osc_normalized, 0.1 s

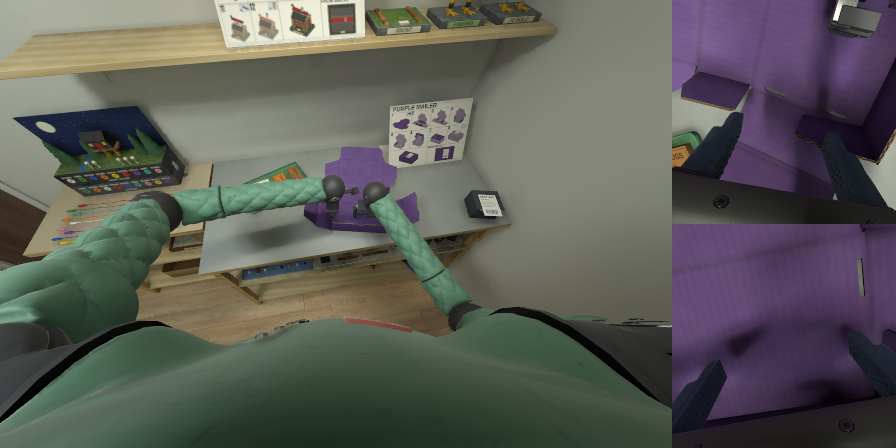R 674 -167 36, 17 -2 -98, -6 -100 1, 110. L 693 -12 103, 35 -2 -94, -94 7 -35, 71. Base. Camera 129 -3 888, 51 -2 -86, -3 -100 0

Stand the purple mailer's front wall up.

[0.066, -0.048, 0.114, -0.006, 0.004, -0.010, -0.91, -0.002, 0.003, 0.002, 0.000, 0.000, 0.000, -0.35, 0.000, 0.000, 0.000]
